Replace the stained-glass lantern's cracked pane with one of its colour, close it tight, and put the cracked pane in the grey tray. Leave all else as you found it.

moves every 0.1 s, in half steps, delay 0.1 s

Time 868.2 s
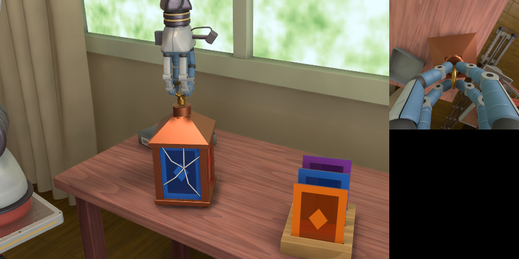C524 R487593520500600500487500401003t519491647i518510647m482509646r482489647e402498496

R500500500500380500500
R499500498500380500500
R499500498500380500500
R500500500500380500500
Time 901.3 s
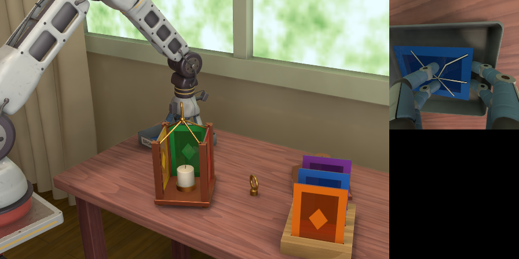C524 R485658589494600507566509426052t518467646i518534647m482534647r482466645e437530541

Rt500498500i500500499m500501499r500500502
Rt500493500i500504499m500505498r500495502
R498504501t500490500i500508499m500510498r500490502
R497502502t500489500i500513499m500514499r500488501
R495500504t500489500i500513500m500518499r500489499
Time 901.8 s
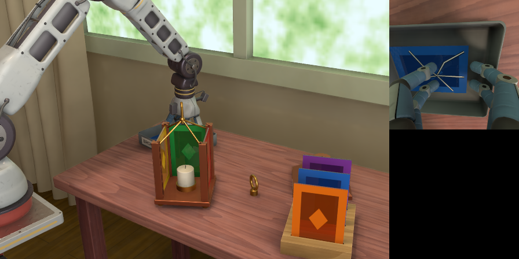C524 R485659589495600506566508426061t518461647i518537646m482537646r482461647e437530541

R497500502t500489500i500512500m500520499r500489499
R497500502t500489500i500511500m500521498r500489499
Rt500489500i500511500m500521498r500489500
R498500504t500490500i500511500m500520497r500489500
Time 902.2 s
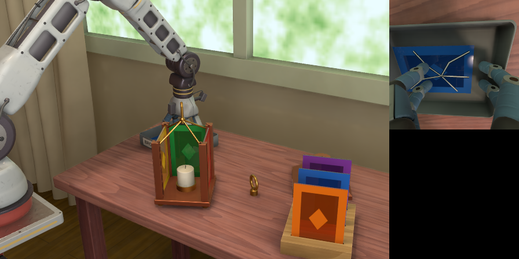C524 R484659589495600506566507426089t518447647i518552646m482557646r482448647e436530542

R498500504
R497500502i500504500m500507499
R497500502m500501500
Rm500497501
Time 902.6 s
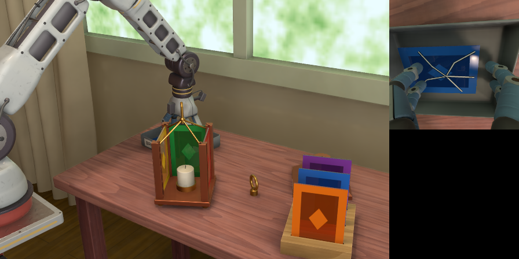C524 R483659590495600506566507426109t518437647i518563647m482575643r482437647e436530542

R498502504m500490503
R498502504m500489503
R497502502m500491502
R497500502
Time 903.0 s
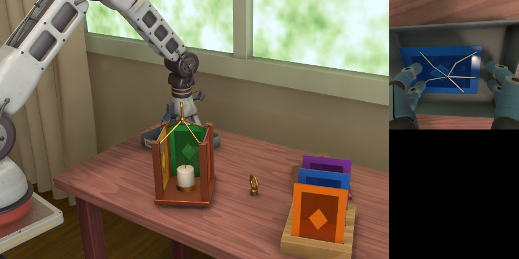C524 R483659591495600506566507426110t518437647i518563647m482568646r482437647e436530542

R496500505
hold
R497502502
R497502502
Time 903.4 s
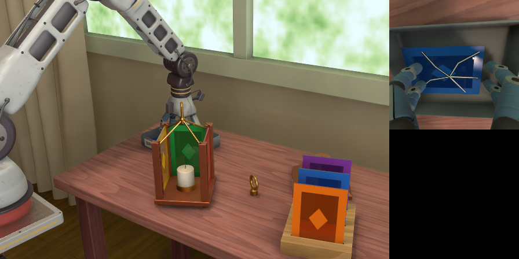C524 R482659592495600506566507426110t518437647i518563647m482564646r482437647e436530543

R495502504
hold
R498500501
hold
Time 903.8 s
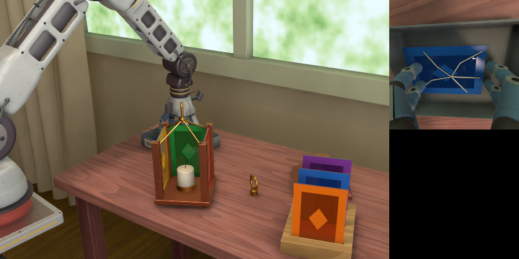C524 R481659592495600506567507426110t518437647i518563647m482564646r482437647e435530543

hold
R500482500t500502500i500496500m500496500r500502500
R502460499t500505500i500493500m500492500r500506500
R510438490500504500500t500508500i500490500m500490500r500509500
R520428477497508500500t500510500i500489500m500489500r500511500
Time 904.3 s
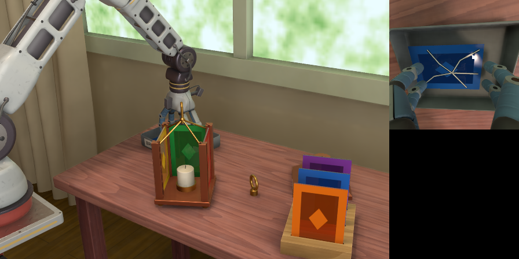C524 R482654592496600506566507425102t518440647i518558647m482559646r482441647e434528542

R542438453497514500500t500508500i500489500m500489500r500511500
R559456432498518501500t500506500i500488500m500488500r500511500
R567466420498522501500t500505500i500488500m500488500r500511500
R568466418497522500500t500506500i500488500m500488500r500511500
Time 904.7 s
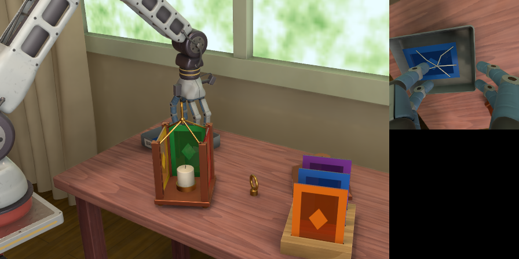C524 R492642581496600505558506418079t518450647i518545646m482545646r482454647e434522534

R569466419497522500500t500507500i500488500m500488500r500512500
R569466419497522500500t500508500i500488500m500488500r500512500
R568468418497522500500t500509500i500488500m500488500r500512500
R567468416497522500500t500510500i500488500m500488500r500512500
